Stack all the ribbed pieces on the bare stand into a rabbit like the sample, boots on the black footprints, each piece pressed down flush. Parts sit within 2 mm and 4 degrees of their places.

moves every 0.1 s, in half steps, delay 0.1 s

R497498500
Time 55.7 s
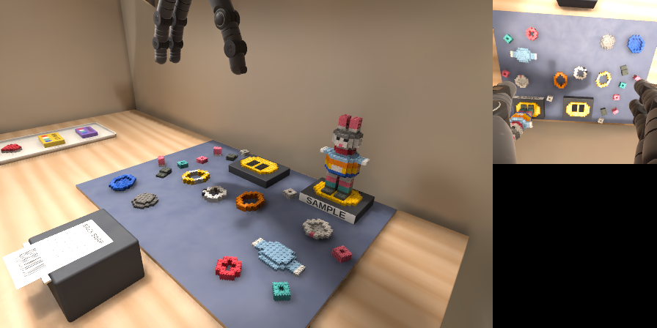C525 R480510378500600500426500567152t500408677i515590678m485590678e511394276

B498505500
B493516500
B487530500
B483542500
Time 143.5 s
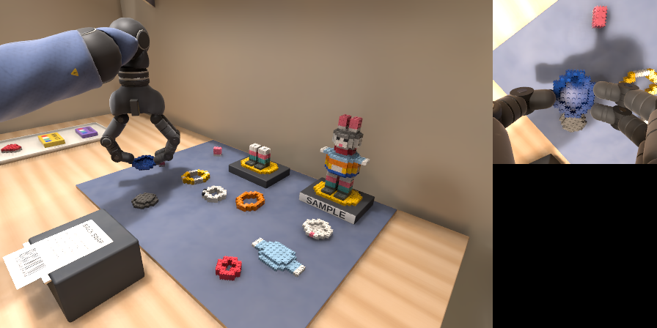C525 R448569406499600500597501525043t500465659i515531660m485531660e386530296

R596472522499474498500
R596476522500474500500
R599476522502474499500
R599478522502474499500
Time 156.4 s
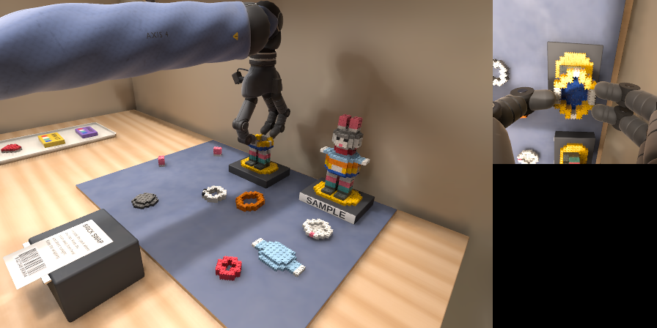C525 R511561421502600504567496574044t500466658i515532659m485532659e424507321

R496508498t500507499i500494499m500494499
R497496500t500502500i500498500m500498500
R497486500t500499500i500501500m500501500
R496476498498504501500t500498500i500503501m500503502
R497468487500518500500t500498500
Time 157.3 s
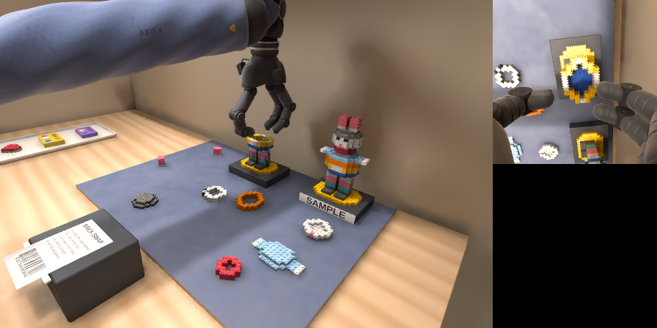C525 R511555414501600503585498553049t500463659i515535661m485535661e421511317

R490512444498562501500
R487526441498566501500
R487536441497566500500
R485546445497564500500
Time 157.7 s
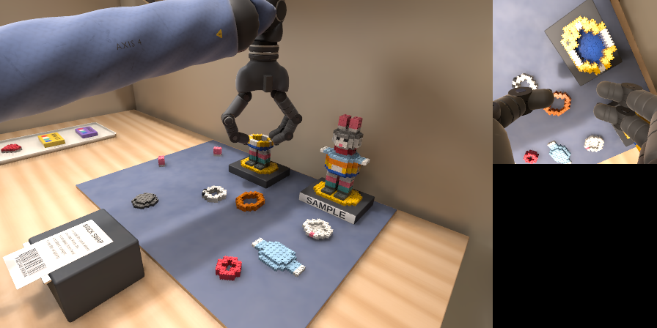C525 R509559402501600502600499508049t500463660i515535661m485535661e417518307

R484550446498564501500
R484552449498562501500
R483550454497558500500
R485546460497550500500
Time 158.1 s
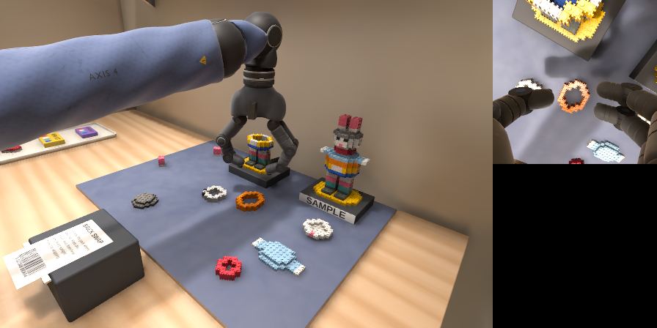C525 R506570390500600501592500462049t500463660i515535661m485535661e414523297

R488538466499540498500
R492522481500524500500
hold
hold
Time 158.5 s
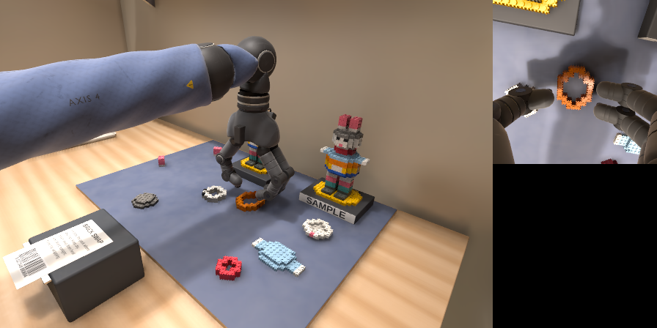C525 R505577385500600501580501440049t500463660i515535661m485535661e412524293

R497510500
R497522500
R496524501499500498500
R497518500
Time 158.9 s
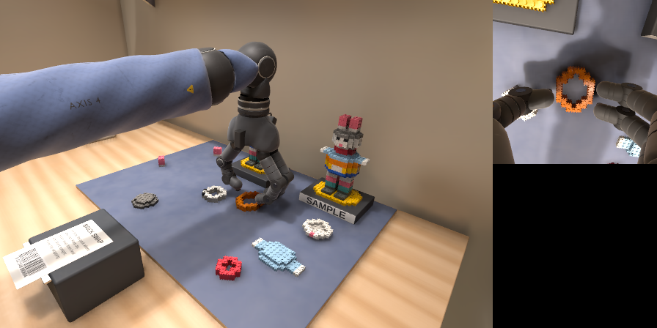C525 R505580385500600500580500440049t500463660i515535661m485535661e412524294

hold
R497500500
hold
R497498500
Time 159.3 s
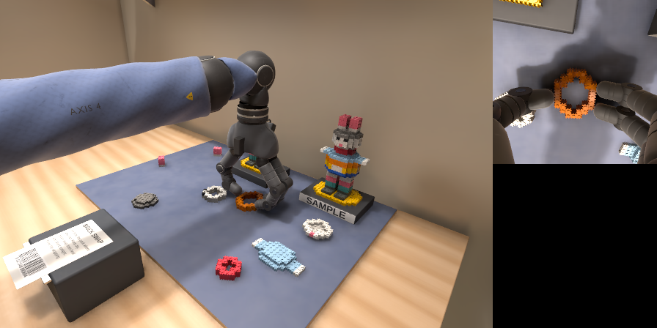C525 R505583385500600500580500440049t500463660i515535661m485535661e411525293

hold
Rt500504499i500496499m500496499
Rt500505499i500495499m500495499
hold
Rt500499500i500501500m500499499
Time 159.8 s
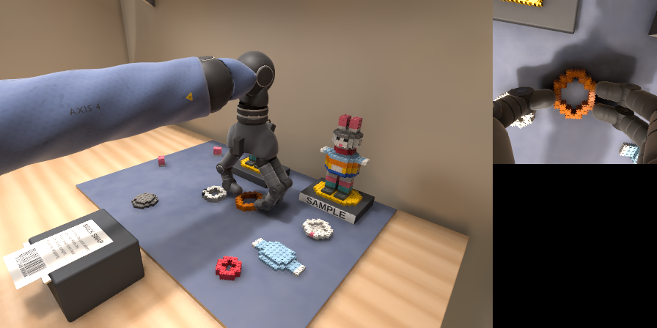C525 R505583385500600500580500440044t500466659i515533661m485533660e411525293

Rt500501499i500500499m500498499
hold
R497496500t500503499i500499499m500498500
R497490500
R498480501500498500500t500504498i500497499m500496499
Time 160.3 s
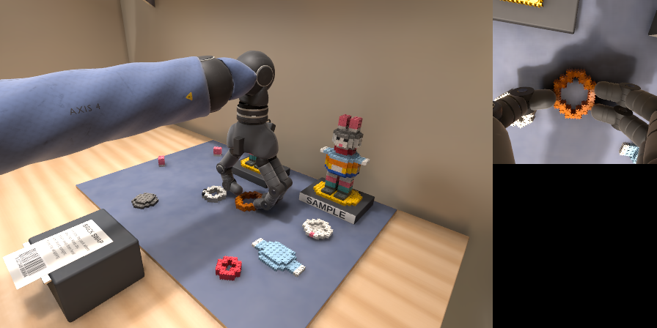C525 R505583385500600500580500440044t500466659i515532660m485532660e411525293

R499466511500482500500m500495499
R499454521500466500500t500505498i500496499
R500442531500454500500m500494498
R501434536501444502500t500506498i500495499e509484542
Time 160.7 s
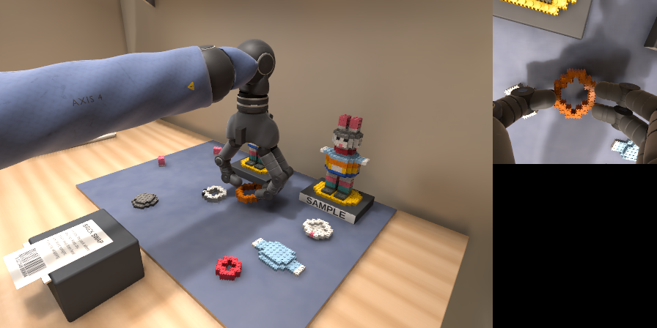C525 R505575388501600500589499455043t500466659i515532660m485532660e413523296

R500430541501438502500t500507498m500493498e508480550
R500430544501436502500
R505434550500434500500t500508497i500494498m500492498
R506442552500434500500
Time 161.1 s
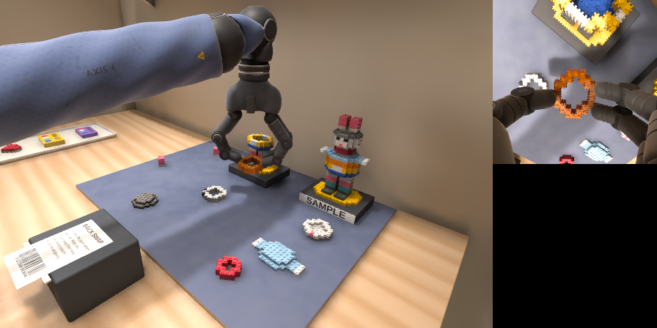C525 R505561397500600501600500499043t500466659i515532660m485532661e415519306

R509454558501434502500
R508466560501436502500
R511482561500440500500
R513496562500442500500
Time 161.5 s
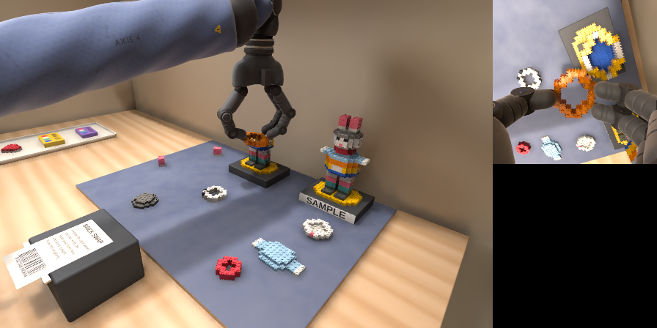C525 R508553409500600500589500546043t500466659i515532660m485532661e420512318

R512506555501450502500
R510508546503458500500
R504504527502476499500
R499498508502492499500
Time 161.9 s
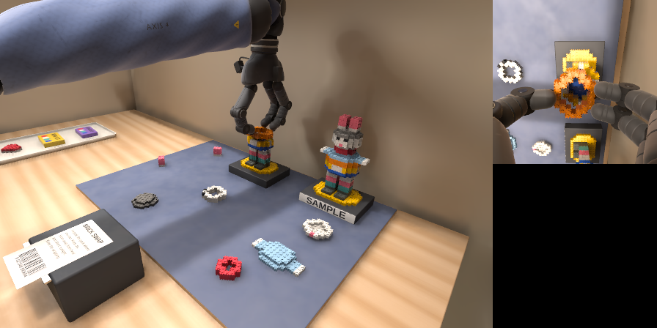C525 R510555421499600500567500574043t500466659i515532660m485532661e425505324

hold
hold
R497502500502500496500
R497506500502500493500
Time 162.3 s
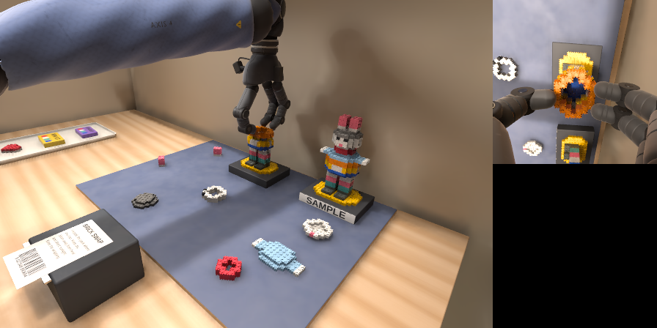C525 R510555421500600501567499575043t500466659i515532660m485532661e424506324

R496508498
R497506500500502497500
R497506500
R497504497
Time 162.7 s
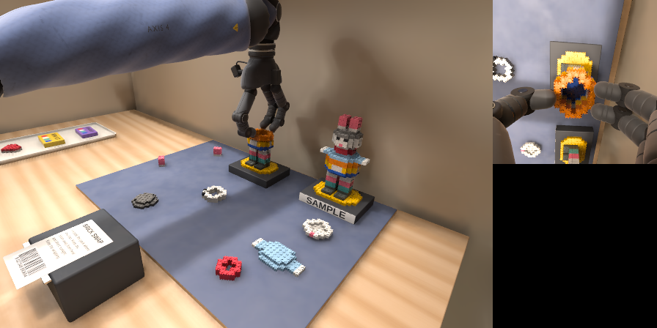C525 R510557421503600501567497574043t500466659i515532660m485532661e425507322

R496510498
R496516498
R496520498
R495524497
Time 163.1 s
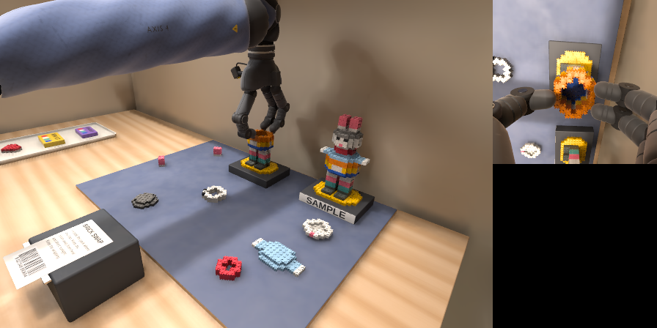C525 R510558421503600502567496574043t500466658i515532660m485532660e425507321

hold
R495522497
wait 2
R496510498t500505499i500497499m500496499
R496496498t500501500i500500501m500500501
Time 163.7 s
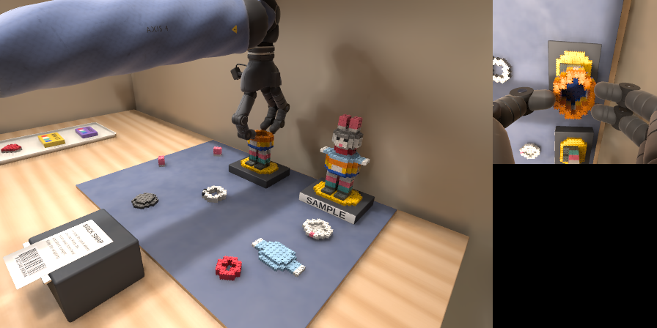C525 R510558421504600502567496574044t500465658i515532659m485532659e425507321

R496486498t500498500i500502500m500502500
R498476494t500497501i500503502m500503501
R504468476i500502501m500503501
R509468451t500499501i500502501
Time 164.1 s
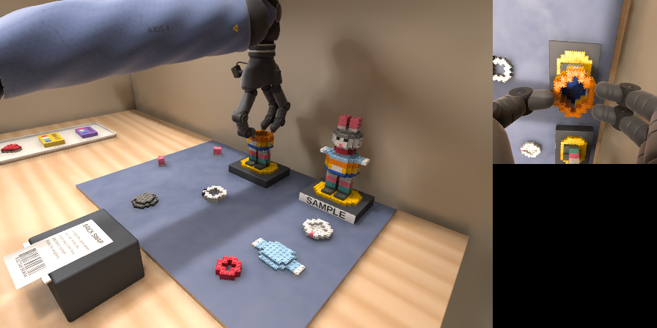C525 R511555420503600502567497574048t500463658i515534660m485534660e424508321

R511482426498502501500t500500501i500501501m500501501
R510496409
R504512395498502501500
R502518392498502501500
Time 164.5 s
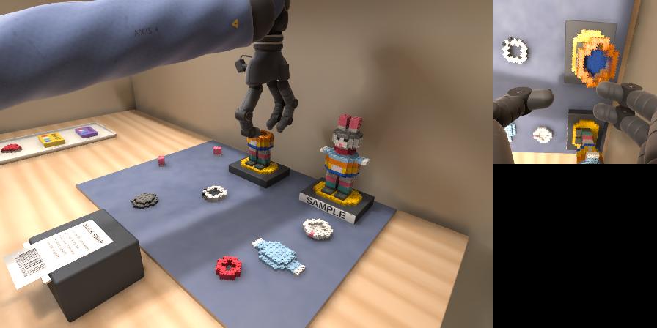C525 R514553403503600502568497574050t500463659i515535661m485535661e419514313

R500526391498502501500
R502530392498502501500e472530456
R500534393e473526458
R500536393
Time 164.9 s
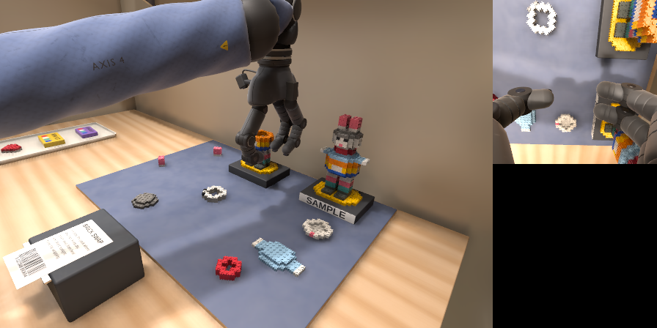C525 R514559380502600502569498573050t500463660i515535661m485535661e411522303

R500540393498502501500
R501544395
R501548403497502500500
R500550412
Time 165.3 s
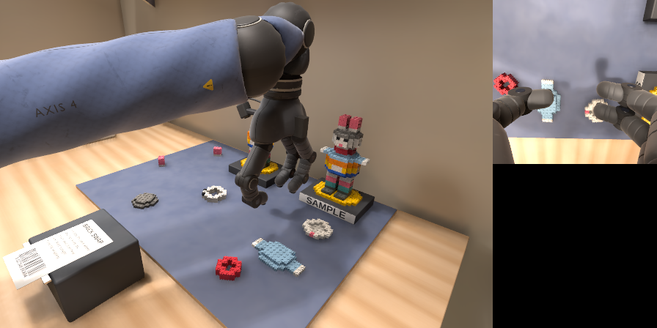C525 R515569358501600502569498572050t500463660i515535661m485535661e404527292

R500546430497502503500
R500538456
R498522478
hold
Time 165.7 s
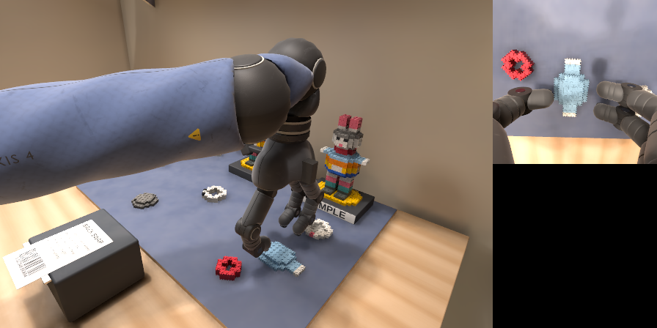C525 R516579345500600500570500571050t500463660i515535661m485535661e403529286

hold
hold
R499510498
R499522498
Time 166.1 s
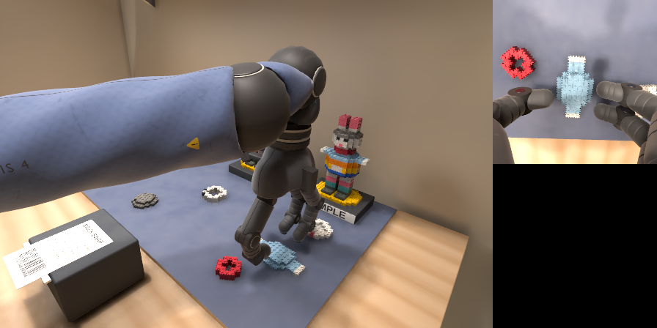C525 R516579344500600500570500571050t500463660i515535661m485535661e403529285

R499524498
R497518500
R497510500
hold
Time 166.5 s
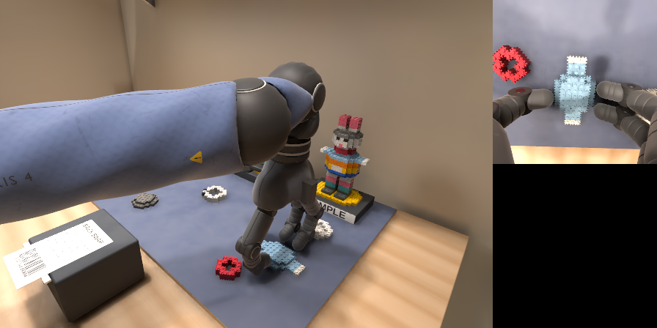C525 R516584344500600500570500571050t500463660i515535661m485535661e403529283

hold
hold
Rt500506499i500495499m500495499
hold
hold
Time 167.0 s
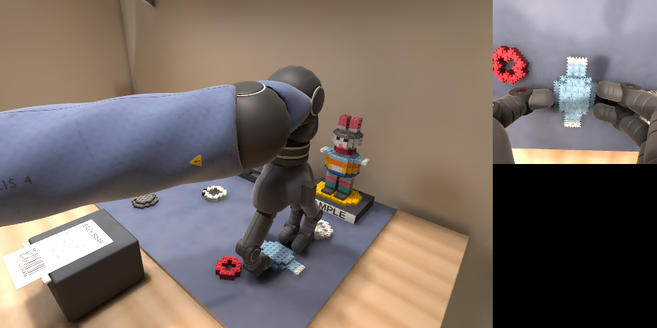C525 R516584344500600500570500571044t500466659i515533661m485533661e403529283

Rt500499500i500498499m500498499
Rt500501499i500497499m500497499
Ri500498499
R497494500
R497486500t500503498
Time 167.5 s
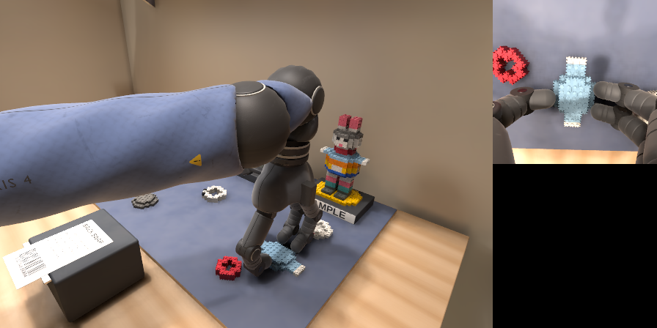C525 R516584344500600500570500571043t500465659i515531660m485531660e403529283

R496474511i500498499
R496462527t500504498i500497499m500497499
R495450551
R493440573500498500500t500505498i500496499m500496499
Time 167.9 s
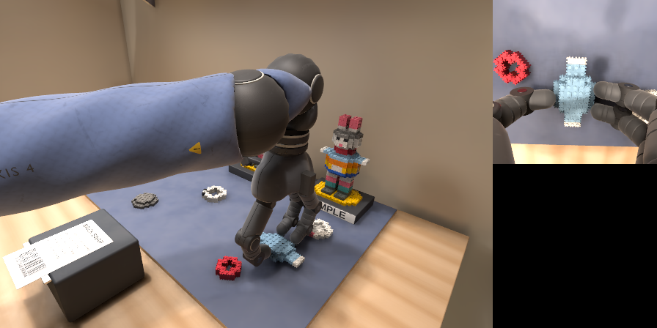C525 R516579348500600500570500571043t500465659i515531660m485531660e404528288

R493438589
R491442596500498500500
R492446600t500506497i500495498m500495498
R490450601502498499500
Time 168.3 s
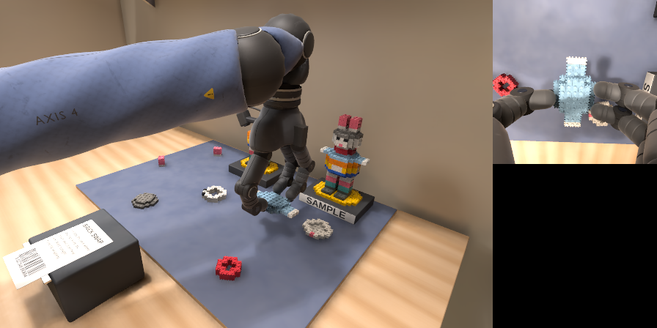C525 R514567367500600500569500572043t500465659i515531660m485531660e409524298

R492450603502498499500
R490452604
R491456606503498500500
R491462606
